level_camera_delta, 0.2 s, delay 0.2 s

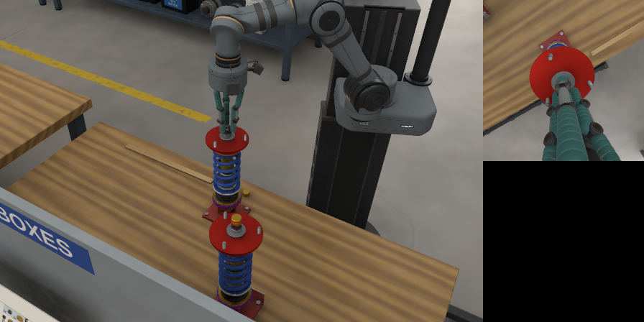R -20 805 1093, 0 100 0, -95 0 32, 18. Base. Camera 1159, 2 65 76, 100 -2 0

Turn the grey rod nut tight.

R500500500499603500495 B500500500
